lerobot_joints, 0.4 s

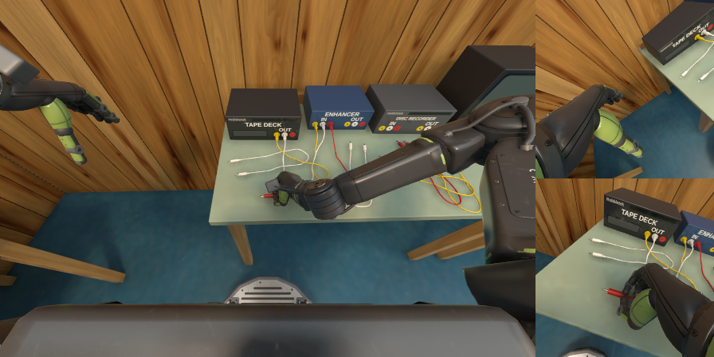R joints 95 32 -123 132 -157 63 -45, 384 -19 836, 1 40 -92, 100 -1 0, 0, tips 18 36 106, 19 53 108, 7 44 67, -10 41 60, -21 40 54. L joints 100 85 -67 127 86 -88 41, 381 342 1077, 0 0 -100, -100 0 0, 96, tips 15 12 123, 21 -106 124, 4 -106 125, -13 -107 122, -28 -104 102. Torso joints 369. Base. Head 0 54. Camera 95 2 1328, 59 0 -81, 0 -100 0
{"right_j1.pos": 94.8, "right_j2.pos": 31.5, "right_j3.pos": -123.1, "right_j4.pos": 131.9, "right_j5.pos": -156.9, "right_j6.pos": 62.6, "right_j7.pos": -45.4, "right_grip.pos": 0, "right_thumb_x.pos": 17.8, "right_thumb_y.pos": 36.2, "right_thumb_z.pos": 106.0, "right_index_x.pos": 19.3, "right_index_y.pos": 53.4, "right_index_z.pos": 107.7, "right_middle_x.pos": 6.5, "right_middle_y.pos": 44.1, "right_middle_z.pos": 67.4, "right_ring_x.pos": -9.7, "right_ring_y.pos": 41.5, "right_ring_z.pos": 59.5, "right_little_x.pos": -21.4, "right_little_y.pos": 40.1, "right_little_z.pos": 54.0, "left_j1.pos": 100.3, "left_j2.pos": 85.3, "left_j3.pos": -67.4, "left_j4.pos": 127.3, "left_j5.pos": 85.5, "left_j6.pos": -88.1, "left_j7.pos": 41.4, "left_grip.pos": 100, "left_thumb_x.pos": 15.0, "left_thumb_y.pos": 12.0, "left_thumb_z.pos": 123.1, "left_index_x.pos": 21.1, "left_index_y.pos": -105.7, "left_index_z.pos": 124.2, "left_middle_x.pos": 4.0, "left_middle_y.pos": -106.2, "left_middle_z.pos": 125.3, "left_ring_x.pos": -12.6, "left_ring_y.pos": -106.9, "left_ring_z.pos": 121.5, "left_little_x.pos": -28.1, "left_little_y.pos": -104.4, "left_little_z.pos": 102.2, "t1.pos": 368.7, "forward.pos": 0.0, "left.pos": 0.0, "turn_left.pos": 0.0, "pan.pos": 0.0, "tilt.pos": 53.9}

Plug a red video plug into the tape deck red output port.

{"right_j1.pos": 98.3, "right_j2.pos": 31.9, "right_j3.pos": -119.3, "right_j4.pos": 132.1, "right_j5.pos": -148.5, "right_j6.pos": 66.4, "right_j7.pos": -43.3, "right_grip.pos": 0, "right_thumb_x.pos": 17.8, "right_thumb_y.pos": 40.2, "right_thumb_z.pos": 105.0, "right_index_x.pos": 19.3, "right_index_y.pos": 49.4, "right_index_z.pos": 105.7, "right_middle_x.pos": 6.7, "right_middle_y.pos": 44.1, "right_middle_z.pos": 65.4, "right_ring_x.pos": -9.7, "right_ring_y.pos": 42.5, "right_ring_z.pos": 57.5, "right_little_x.pos": -21.4, "right_little_y.pos": 41.1, "right_little_z.pos": 53.0, "left_j1.pos": 100.3, "left_j2.pos": 85.4, "left_j3.pos": -67.4, "left_j4.pos": 127.2, "left_j5.pos": 85.5, "left_j6.pos": -88.0, "left_j7.pos": 41.4, "left_grip.pos": 100, "left_thumb_x.pos": 15.0, "left_thumb_y.pos": 12.0, "left_thumb_z.pos": 123.1, "left_index_x.pos": 21.1, "left_index_y.pos": -105.6, "left_index_z.pos": 124.2, "left_middle_x.pos": 4.0, "left_middle_y.pos": -106.2, "left_middle_z.pos": 125.3, "left_ring_x.pos": -12.6, "left_ring_y.pos": -106.9, "left_ring_z.pos": 121.5, "left_little_x.pos": -28.2, "left_little_y.pos": -104.4, "left_little_z.pos": 102.2, "t1.pos": 368.7, "forward.pos": 0.0, "left.pos": 0.0, "turn_left.pos": 0.0, "pan.pos": -0.1, "tilt.pos": 53.9}
